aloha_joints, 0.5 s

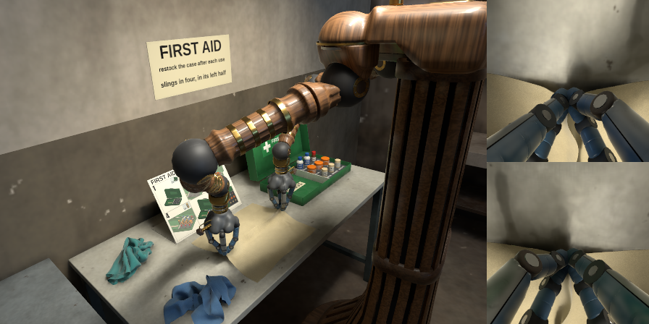R joints 28 74 -131 111 56 -60 -33, 461 -66 851, 0 0 -100, -65 76 0, 1, tips 0 -10 180, 9 -1 183, 2 10 181, -11 -1 180. L joints 64 77 -133 111 57 -57 -77, 490 335 851, 0 0 -100, 76 65 0, 1, tips 0 9 181, 8 -1 183, 0 -11 180, -11 1 180. Torso joints 529. Base. Camera -231 1122 1678, 56 -73 -40, -81 -59 -5
[1.120, 1.338, -2.320, 1.936, 1.000, -1.001, -1.350, 0.00, 0.000, 0.009, 0.181, 0.008, -0.001, 0.183, 0.000, -0.011, 0.180, -0.011, 0.001, 0.180, 0.496, 1.300, -2.292, 1.935, 0.985, -1.045, -0.581, 0.00, 0.000, -0.010, 0.180, 0.009, -0.001, 0.183, 0.002, 0.010, 0.181, -0.011, -0.001, 0.180, 0.529, 0.000, 0.000, 0.000]

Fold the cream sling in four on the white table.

[1.134, 1.376, -2.296, 1.981, 1.034, -1.015, -1.354, 0.00, 0.000, -0.019, 0.161, -0.036, 0.000, 0.153, 0.000, 0.024, 0.153, 0.025, 0.000, 0.153, 0.507, 1.332, -2.271, 1.987, 0.997, -1.074, -0.566, 0.00, 0.000, 0.015, 0.163, -0.033, 0.000, 0.153, 0.000, -0.027, 0.152, 0.026, 0.000, 0.153, 0.529, 0.000, 0.000, 0.000]
